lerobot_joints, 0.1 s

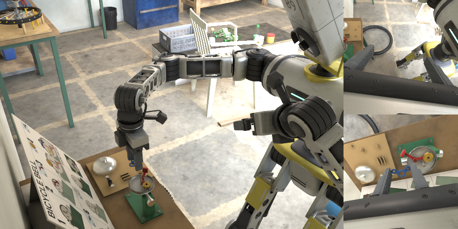R joints 88 37 -78 78 -94 100 -134, 526 -219 981, 0 -1 -100, 9 100 -1, 41. L joints 75 33 -39 110 -55 90 -30, 316 34 1168, -34 -73 -60, -91 42 0, 110. Torso joints 390. Camera 851 434 1621, -48 -68 -56, -81 58 -1
{"right_j1.pos": 88.2, "right_j2.pos": 37.4, "right_j3.pos": -78.2, "right_j4.pos": 78.5, "right_j5.pos": -93.8, "right_j6.pos": 100.4, "right_j7.pos": -134.1, "right_grip.pos": 37, "left_j1.pos": 75.2, "left_j2.pos": 33.2, "left_j3.pos": -39.3, "left_j4.pos": 109.7, "left_j5.pos": -54.8, "left_j6.pos": 89.8, "left_j7.pos": -29.8, "left_grip.pos": 100, "t1.pos": 390.2}

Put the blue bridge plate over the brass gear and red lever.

{"right_j1.pos": 88.4, "right_j2.pos": 32.3, "right_j3.pos": -78.4, "right_j4.pos": 77.0, "right_j5.pos": -93.8, "right_j6.pos": 100.4, "right_j7.pos": -130.3, "right_grip.pos": 34, "left_j1.pos": 75.2, "left_j2.pos": 33.2, "left_j3.pos": -39.3, "left_j4.pos": 109.7, "left_j5.pos": -54.8, "left_j6.pos": 89.8, "left_j7.pos": -29.8, "left_grip.pos": 100, "t1.pos": 390.2}
